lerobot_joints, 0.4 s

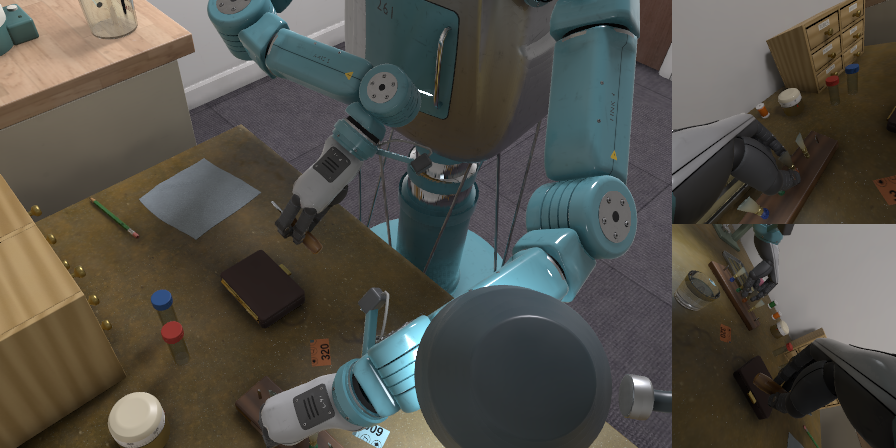R joints 75 -13 -95 89 17 -105 80, 452 114 101, 24 -26 -94, 96 19 19, 11, tips 15 32 125, 21 58 126, 4 58 125. L joints 50 35 -23 63 67 -65 -16, 621 312 48, -10 -28 -96, -95 32 0, 8, tips 15 -31 125, 15 -63 125, 6 -43 74. Torso joints 253. Camera 782 586 714, -44 -53 -72, -76 65 -1
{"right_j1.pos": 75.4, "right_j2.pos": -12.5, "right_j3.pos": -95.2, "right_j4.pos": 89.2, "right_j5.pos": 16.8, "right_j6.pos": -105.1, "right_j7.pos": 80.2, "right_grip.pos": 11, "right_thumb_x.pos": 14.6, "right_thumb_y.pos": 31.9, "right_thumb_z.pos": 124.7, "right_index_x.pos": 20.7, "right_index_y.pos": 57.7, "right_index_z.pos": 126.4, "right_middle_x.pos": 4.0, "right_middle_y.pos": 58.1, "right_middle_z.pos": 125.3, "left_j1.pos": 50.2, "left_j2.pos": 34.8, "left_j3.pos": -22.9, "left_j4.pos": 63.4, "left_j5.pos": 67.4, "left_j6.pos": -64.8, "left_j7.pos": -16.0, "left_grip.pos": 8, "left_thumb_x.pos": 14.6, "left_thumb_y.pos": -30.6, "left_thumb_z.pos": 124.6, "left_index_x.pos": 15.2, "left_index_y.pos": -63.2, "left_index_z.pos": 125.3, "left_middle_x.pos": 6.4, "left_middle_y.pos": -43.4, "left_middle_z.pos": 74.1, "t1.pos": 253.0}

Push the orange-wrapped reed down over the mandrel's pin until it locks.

{"right_j1.pos": 74.1, "right_j2.pos": -4.6, "right_j3.pos": -94.5, "right_j4.pos": 99.1, "right_j5.pos": 7.9, "right_j6.pos": -109.5, "right_j7.pos": 61.8, "right_grip.pos": 0, "right_thumb_x.pos": 16.8, "right_thumb_y.pos": 49.2, "right_thumb_z.pos": 119.1, "right_index_x.pos": 20.3, "right_index_y.pos": 46.4, "right_index_z.pos": 122.0, "right_middle_x.pos": 4.2, "right_middle_y.pos": 53.9, "right_middle_z.pos": 123.7, "left_j1.pos": 49.9, "left_j2.pos": 34.6, "left_j3.pos": -22.9, "left_j4.pos": 63.0, "left_j5.pos": 67.4, "left_j6.pos": -64.3, "left_j7.pos": -16.6, "left_grip.pos": 0, "left_thumb_x.pos": 14.6, "left_thumb_y.pos": -35.6, "left_thumb_z.pos": 124.6, "left_index_x.pos": 15.2, "left_index_y.pos": -59.3, "left_index_z.pos": 125.2, "left_middle_x.pos": 6.3, "left_middle_y.pos": -43.4, "left_middle_z.pos": 74.9, "t1.pos": 253.4}
